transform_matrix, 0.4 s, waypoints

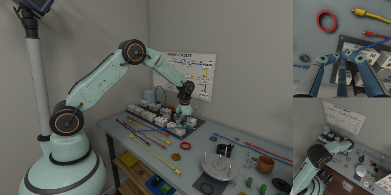R 526 -181 74, -1 -1 -100, 28 96 -1, 0, tips 0 -7 147, 6 1 145, -9 6 148. Base. Camera -147 -632 590, 61 70 -38, 74 -67 -5
matrix: -0.960 0.281 -0.008 0.526 0.281 0.960 -0.006 -0.181 0.006 -0.008 -1.000 0.074; gripper: 0.000; thumb: 0.000 -0.007 0.147; index: 0.006 0.001 0.145; middle: -0.009 0.006 0.148
base: 0.000 0.000 0.000

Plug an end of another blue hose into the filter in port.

matrix: -0.960 0.281 -0.004 0.528 0.281 0.960 -0.008 -0.183 0.001 -0.009 -1.000 0.067; thumb: 0.000 -0.013 0.145; index: 0.010 0.006 0.144; middle: -0.010 0.006 0.145
